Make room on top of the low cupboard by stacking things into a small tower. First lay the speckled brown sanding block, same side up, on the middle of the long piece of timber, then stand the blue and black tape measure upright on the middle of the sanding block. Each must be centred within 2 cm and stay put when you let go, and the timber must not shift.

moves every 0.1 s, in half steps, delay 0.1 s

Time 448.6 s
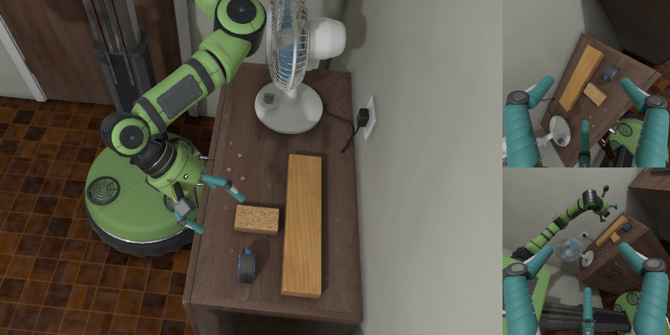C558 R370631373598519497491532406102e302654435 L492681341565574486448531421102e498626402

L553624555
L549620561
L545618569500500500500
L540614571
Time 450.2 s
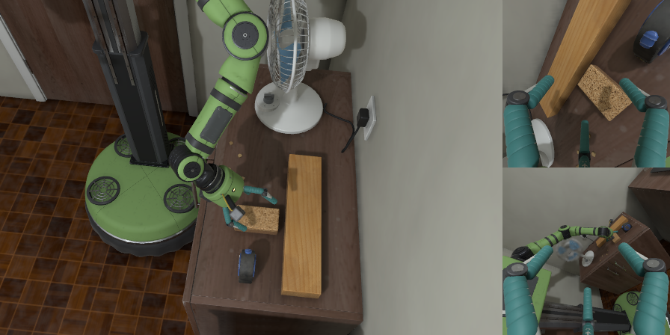C558 R370631373598519497491532406102e302654435 L511729365568573493454534418102e502643415

L530558499
L528554500
L523546500
L513528500
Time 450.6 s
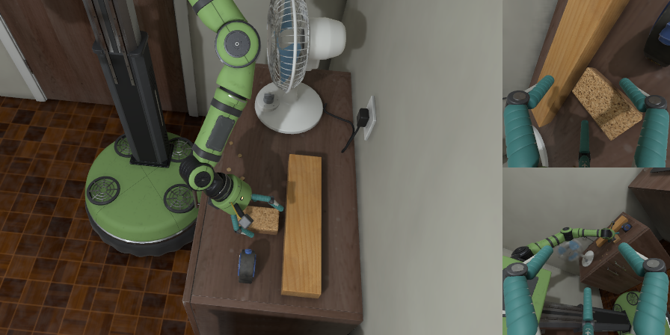C558 R370631373598519497491532406102e302654435 L516738364568573493454534418102e498647415

hold
hold
hold
L502500499500498500460
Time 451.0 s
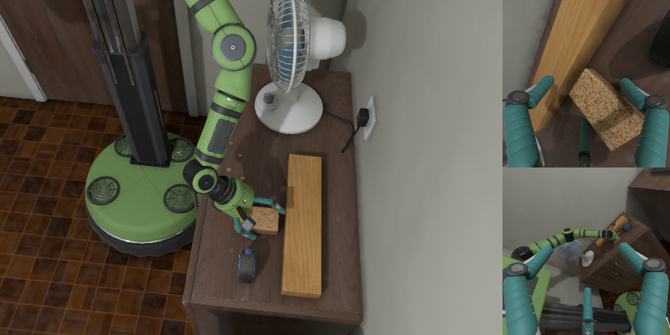C558 R370631373598519497491532406102e302654435 L517740364568573493454534418102e497649415

L502502499500498500460
L502502499500500500460
L500502500500500500460
L500502500500500500490
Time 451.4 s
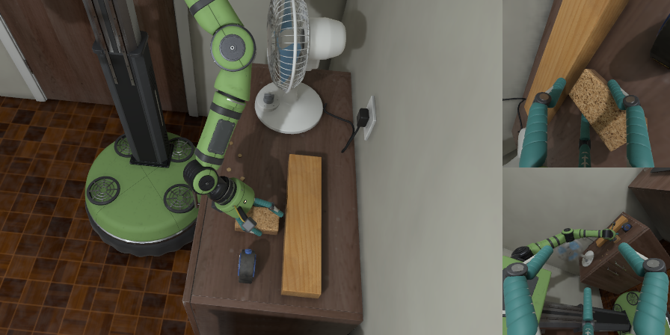C558 R370631373598519497491532406102e302654435 L517740364568573493455534418072e496649415

L500498500500500500490
L503482500500500500490
L506460501
L520430499
L536410499
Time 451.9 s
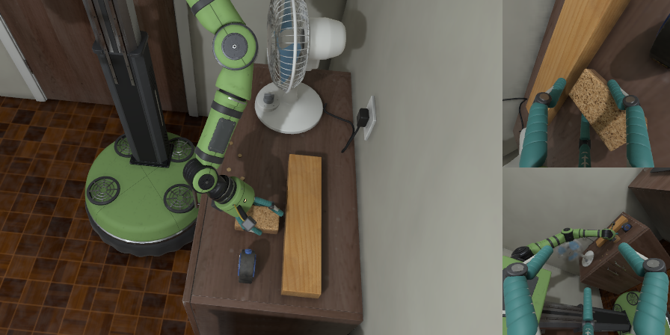C558 R370631373598519497491532406102e302654435 L518738364568573493454534418071e498648415

L564406500
L590416499
L610446499500500500500
L615478499e529472520
